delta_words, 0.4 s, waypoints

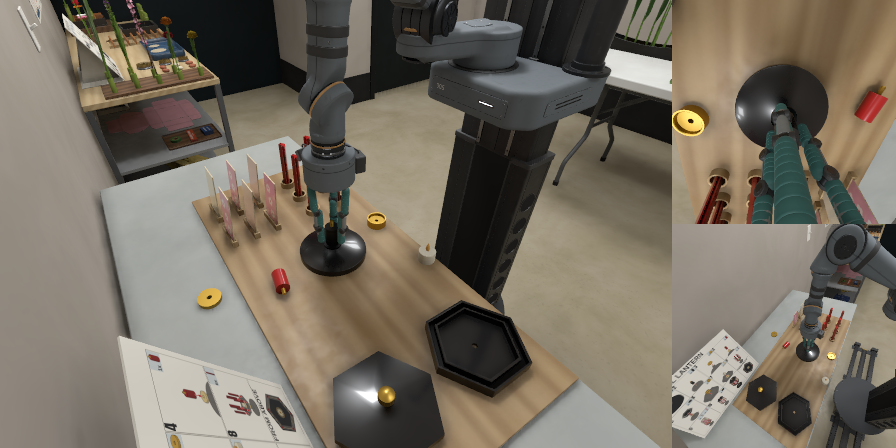R -25 528 615, 0 100 -1, -14 -1 -99, 34. Base. Camera 594, -2 63 77, 100 3 0

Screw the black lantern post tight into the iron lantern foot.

R right 0 tipaway 0 close 12
